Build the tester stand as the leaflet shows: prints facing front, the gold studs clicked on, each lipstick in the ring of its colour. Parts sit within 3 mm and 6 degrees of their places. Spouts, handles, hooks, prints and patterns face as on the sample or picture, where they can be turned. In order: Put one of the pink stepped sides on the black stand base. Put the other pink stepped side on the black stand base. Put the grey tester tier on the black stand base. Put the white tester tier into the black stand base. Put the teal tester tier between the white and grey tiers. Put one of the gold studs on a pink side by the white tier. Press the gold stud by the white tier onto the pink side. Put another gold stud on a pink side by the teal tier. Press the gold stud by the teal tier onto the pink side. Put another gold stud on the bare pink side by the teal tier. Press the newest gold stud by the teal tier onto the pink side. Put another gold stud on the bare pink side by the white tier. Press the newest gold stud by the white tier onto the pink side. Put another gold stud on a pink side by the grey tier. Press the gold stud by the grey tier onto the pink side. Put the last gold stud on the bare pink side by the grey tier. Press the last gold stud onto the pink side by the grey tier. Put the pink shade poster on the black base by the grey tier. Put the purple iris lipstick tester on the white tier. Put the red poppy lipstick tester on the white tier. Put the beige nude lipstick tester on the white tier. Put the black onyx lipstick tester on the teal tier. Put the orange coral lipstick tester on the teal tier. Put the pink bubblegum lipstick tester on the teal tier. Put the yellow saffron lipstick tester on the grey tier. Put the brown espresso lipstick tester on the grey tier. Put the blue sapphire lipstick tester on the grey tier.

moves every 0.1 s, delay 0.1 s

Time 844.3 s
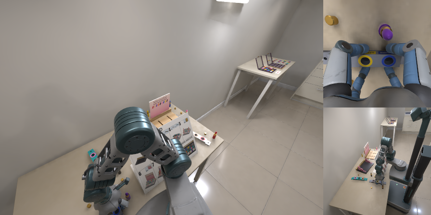C539 R441685286499600500493500400055t500463658i538500657m500537658r462500657e481561301

Rt500505498i495500498m500493497r506500498
Rt500515494i481500493m500478491r520500492
Rt500524489i469500484m500466483r532500484
Rt500525489i466500483m500464482r535500482
hold
Rt500523490
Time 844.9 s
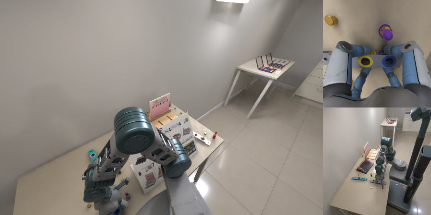C539 R441685286500600499493499400049t500466656i534500656m500534657r465500657e481561301

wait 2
R499487502500501500500
R496474505500504500500
R489464513500512500500
R481460522501519500500
R477458528501523500500
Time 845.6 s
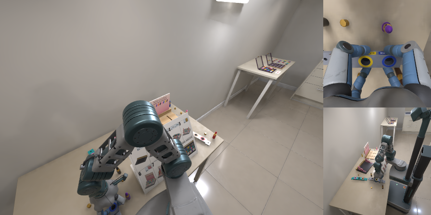C539 R437672291499600500478500402049t500466656i534500656m500534657r466500657e488558306

R476458529500524500500
R476458529500524500500
R477459530500524500500
R480463535500525500500
R485470541500526500500
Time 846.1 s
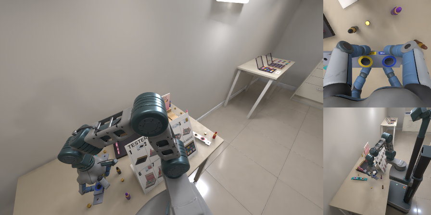C539 R425651307499600499438499421049t500466656i534500656m500534657r466500657e492556312

R493483548501526500500
R501494553501525500500
R506501555500525500500
R508504556500524500500
R509505555501524500500
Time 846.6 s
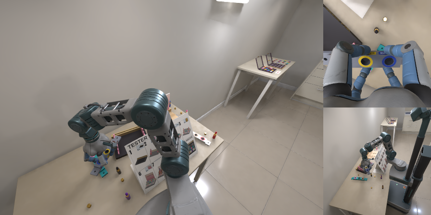C539 R425647331500600499412499453049t500466656i534500656m500534657r466500657e492557317

R509504555501524500500
R508504555501523500500
R508504555501523500500
R508504555501524500500
R508504555501524500500e494512525
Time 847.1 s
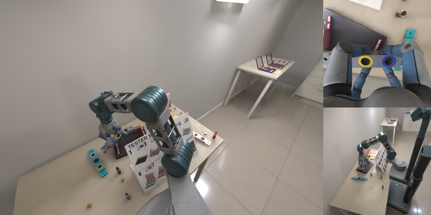C539 R430650363500600500400500499049t500466656i534500656m500534657r466500657e489561329

R508504554500523500500e495514527
R508505551500522500500
R505509537501516501500
R502513521501510500500
R501512508
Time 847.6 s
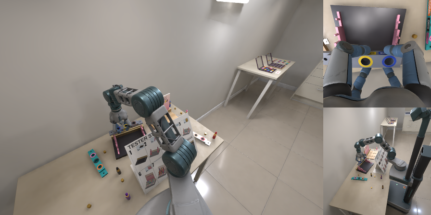C539 R433654385500600499405500531049t500466656i534500656m500534657r466500657e486568341

R500510502501501500500
R500505500
hold
hold
R500500500
R500502500
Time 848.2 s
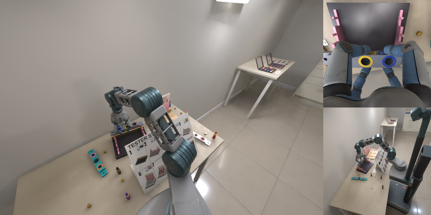C539 R433657386500600500405500532049t500466656i534500656m500534657r466500657e485568341

R501504500501501500500
R501505499
R501505499
R501505500501500501500
R500505500
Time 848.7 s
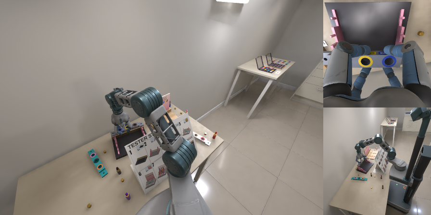C539 R433660386500600501406499533049t500466656i534500656m500534657r466500657e486568341

R500505500500500500500t500522491i467499484r534499482
R500505500
R500505500
R500504500
R500504500i467499483r534499482
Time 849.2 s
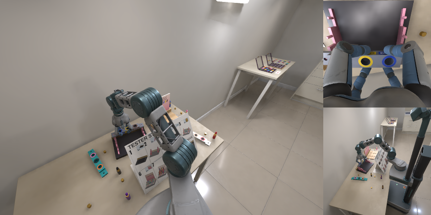C539 R433662386499600501406499533049t500466656i534500656m500534657r466500657e485569342

R500505500i467499484r534499482
R501505500i467499484r534499482
R501505500i467499484r534499482
R500505500i467499484r534499482
R500504500i467499484r534499482
